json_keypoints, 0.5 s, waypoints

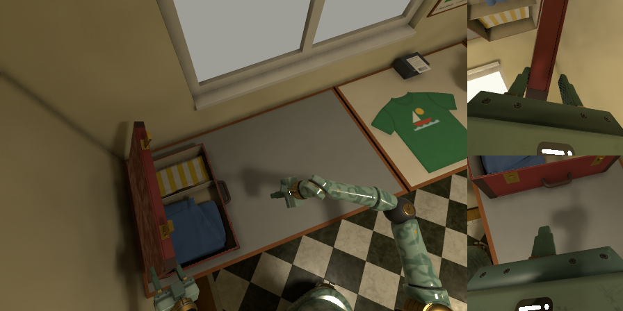R 703 -96 172, 39 50 -77, 91 -34 24, 0. L 675 351 376, 94 9 -32, 9 85 51, 54. Base. Camera 560 114 1110, 38 -16 -91, -53 -84 -7
{"right": {"points": [655.6, -155.9, 264.3, 693.5, -92.7, 169.1, 711.6, -99.4, 174.0]}, "left": {"points": [561.9, 339.8, 414.2, 678.3, 382.7, 394.6, 671.6, 319.1, 356.6]}, "base": [0.0, 0.0, 0.000]}

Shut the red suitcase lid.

{"right": {"points": [656.2, -154.7, 264.4, 693.7, -92.6, 168.4, 712.0, -99.3, 173.3]}, "left": {"points": [550.8, 288.1, 380.8, 670.3, 325.4, 370.0, 660.0, 270.5, 321.2]}, "base": [-0.1, 0.0, 0.000]}
